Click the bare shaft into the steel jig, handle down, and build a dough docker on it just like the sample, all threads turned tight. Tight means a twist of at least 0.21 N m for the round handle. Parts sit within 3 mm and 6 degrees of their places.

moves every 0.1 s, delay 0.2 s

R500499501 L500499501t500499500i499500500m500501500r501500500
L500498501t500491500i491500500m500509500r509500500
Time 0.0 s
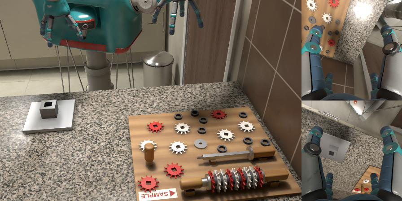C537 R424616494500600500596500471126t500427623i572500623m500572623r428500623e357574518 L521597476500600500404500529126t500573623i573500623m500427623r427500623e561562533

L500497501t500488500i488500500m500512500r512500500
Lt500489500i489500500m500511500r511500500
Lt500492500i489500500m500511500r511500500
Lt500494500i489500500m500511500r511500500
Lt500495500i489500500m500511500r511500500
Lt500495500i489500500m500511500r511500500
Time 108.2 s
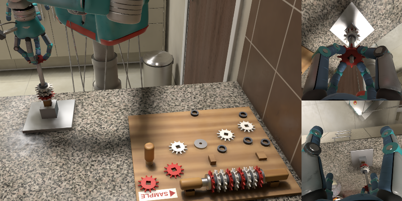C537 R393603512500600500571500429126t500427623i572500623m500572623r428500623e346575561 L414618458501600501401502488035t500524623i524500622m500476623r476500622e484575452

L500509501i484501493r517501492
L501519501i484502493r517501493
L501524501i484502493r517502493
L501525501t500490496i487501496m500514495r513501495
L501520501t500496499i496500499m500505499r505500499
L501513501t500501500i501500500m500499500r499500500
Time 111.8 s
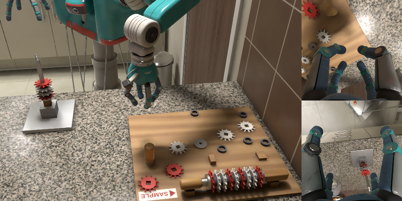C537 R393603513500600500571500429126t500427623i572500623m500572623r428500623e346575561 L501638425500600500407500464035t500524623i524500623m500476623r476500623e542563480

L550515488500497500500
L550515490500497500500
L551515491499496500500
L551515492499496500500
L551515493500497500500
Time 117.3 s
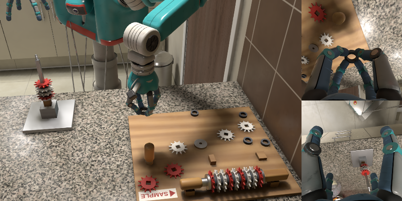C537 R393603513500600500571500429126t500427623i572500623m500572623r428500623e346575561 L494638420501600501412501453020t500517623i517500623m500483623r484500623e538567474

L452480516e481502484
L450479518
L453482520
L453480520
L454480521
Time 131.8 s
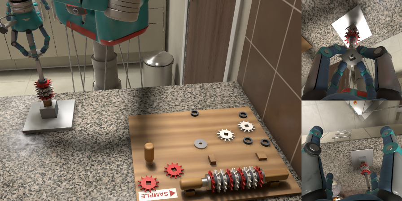C537 R393603512500600500571500429126t500427623i572500623m500572623r428500623e346575561 L413613457502600501407503463034t500523623i523500623m500476623r476500623e483574452

L501506501t500484493i480501491r520501491
L501503501
L501503501
L501502500
hold
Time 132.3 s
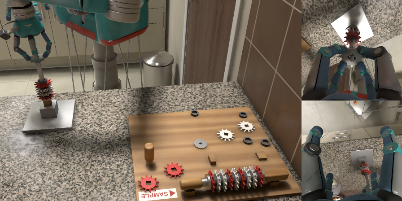C537 R393603513500600500571500429126t500427623i572500623m500572623r428500623e346575561 L414617458503600501407503463034t500523623i523500623m500476623r476500623e483575452

hold
hold
hold
L501509502500501500500
L501520501
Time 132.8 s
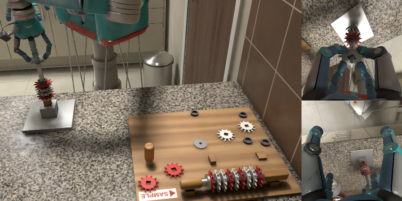C537 R392603512500600500571500429126t500427623i572500623m500572623r428500623e346575561 L414618458503600501407503463033t500523623i523500623m500476623r476500623e483575452

L501526501
L501526501t500488495i485501494m500516494r515501494
L501521501t500496498i495500498m500506498r505500498
L501514501t500501500i501500500m500499500r499500500
L501506501t500502500i502500500m500498500r498500500
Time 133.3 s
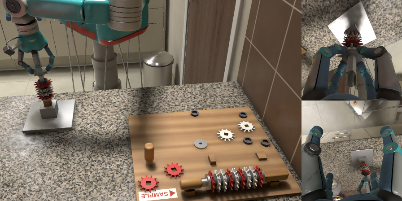C537 R392603512500600500571500429126t500427623i572500623m500572623r428500623e346575561 L414630458503600501407503464034t500523623i523500623m500476624r476500623e483580451

Lt500503500i503500500m500497500r497500500
Lt500504500i504500500m500496500r496500500
Lt500507500i506500500m500494500r494500500
Lt500505500r496500500
Lm500497499
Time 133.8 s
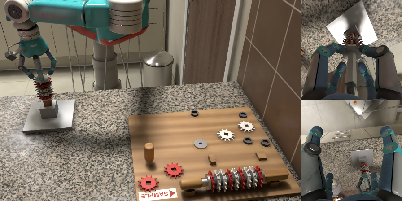C537 R393603512500600500571500429126t500427623i572500623m500572623r428500623e346575561 L414633458503600501407503464043t500528624i528500623m500472624r472500623e484582451

L501496501r499500500
L501485501
L500471501
L500457500
L503450499t500495500i495500500m500504500r504500500
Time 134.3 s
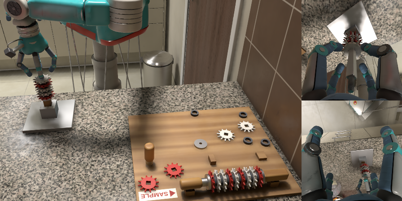C537 R393603512500600500571500429126t500427623i572500623m500572623r428500623e346575561 L414629458503600501407503464050t500532624i532500623m500468623r469500623e484581451

L514455494500499500500t500494500r505500500
L527468489500498500500t500494500i495500500m500505500r505500500
L539488483500497500500t500496500i495500500m500505500r505500500
L546507480500496500500t500497499i496500499m500503499r503500499
L550515480500496500500t500492497i490500497m500509497r510500497
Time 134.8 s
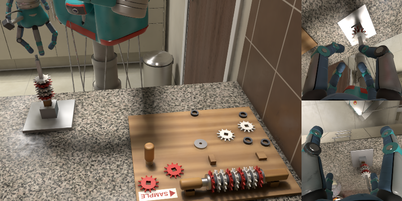C537 R392603513500600500571500429126t500427623i572500623m500572623r428500623e346575561 L422608454503600501407503462040t500526624i527500623m500473623r473500623e488571453

L550516481500497500500t500499500i499500500m500501500r501500500
L550516482500497500500m500500501
L550515483500496500500
L551515484500496500500
L551515485500496500500
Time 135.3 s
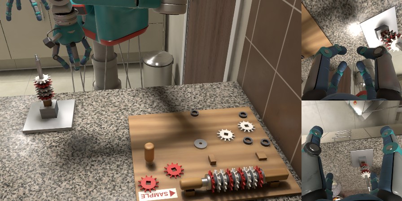C537 R393603513500600500571500429126t500427623i572500623m500572623r428500623e346575561 L449617443502600501410503456033t500523623i523500623m500477623r477500623e514572458

L551515485499496500500
L552516486499496500500
L552516487500497500500
L552515487500497500500
L552515487500496500500
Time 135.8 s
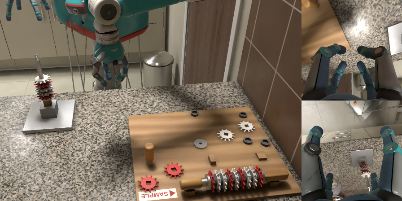C537 R393603513500600500571500429126t500427623i572500623m500572623r428500623e346575561 L476626435502600500414502449034t500524623i524500623m500476623r476500623e535567472

L553515488500496500500e515492521
L553514489500497501500
L553514490500497501500
L553514491500496500500
L552514492499496499500
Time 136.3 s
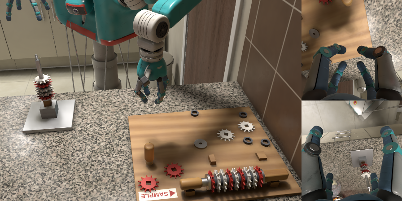C537 R393603513500600500571500429126t500427623i572500623m500572623r428500623e346575561 L508636428501600501418501443034t500524623i524500623m500476623r476500623e544561485

L553514493499497499500
L554514494500497500500
L553513495500497500500
L553513496500497500500
L554513498500497500500
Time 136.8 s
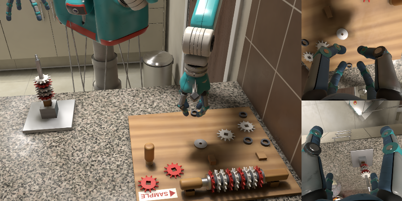C537 R393603513500600500571500429126t500427623i572500623m500572623r428500623e346575561 L534643424501600501421501438034t500524623i524500623m500476623r476500623e546560488

L555513500500497500500
L554513502499497500500
L553514503500497500500
L545518502500497500500
L536522502
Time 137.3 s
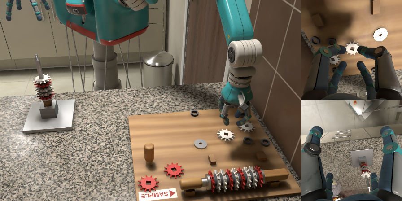C537 R393603513500600500571500429126t500427623i572500623m500572623r428500623e346575561 L564651423500600500425500433034t500524623i524500623m500476623r476500623e545563485

L523524501500499499500
L511523501
L504514501
L501504501
hold
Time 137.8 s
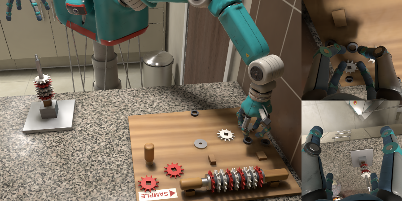C537 R393603512500600500571500429126t500427623i572500623m500572623r428500623e346575561 L577664424500600501427501432034t500524623i524500623m500476623r476500623e541575475

hold
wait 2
L500499500
L499499500
hold
hold
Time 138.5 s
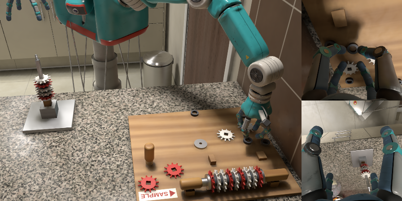C537 R393603513500600500571500429126t500427623i572500623m500572623r428500623e346575561 L577664424500600500427501432034t500524623i524500623m500476623r476500623e541575475

hold
L500506501
L500513501500500501500
L500515501
L500512500
L500510501499500500500
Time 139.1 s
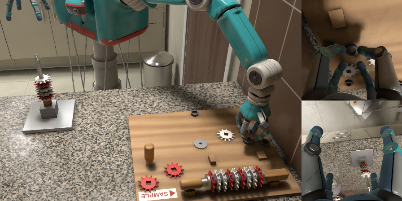C537 R393603513500600500571500429126t500427623i572500623m500572623r428500623e346575561 L577668424500600500427500432034t500524623i524500623m500476623r476500623e540578473

L500508501
hold
L500501500t500501500
hold
Lt500496500i496500500m500504500r504500500
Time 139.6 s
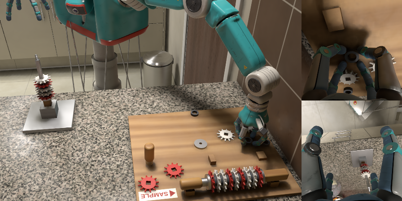C537 R393603513500600500571500429126t500427623i572500623m500572623r428500623e346575561 L577672424500600499427499431034t500523623i523500623m500476623r476500623e540580472

Lt500492500i492500500m500508500r508500500
Lt500495498i492500497m500508497r508500497
Lt500490495i484500493m500515493r515500493
Lt500487493i481500490m500519490r519500490
Li483500492m500517492r517500492
Lt500489495m500514494r515500493
Lm500514493
